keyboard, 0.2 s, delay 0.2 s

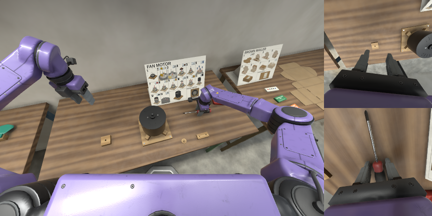R 265 705 421, 0 100 0, -8 0 100, 42. L -333 396 292, 0 100 -1, 100 0 -9, 49. Base. Head 0 57. Camera 718, 0 84 54, 100 0 0

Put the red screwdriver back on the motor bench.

R> r14
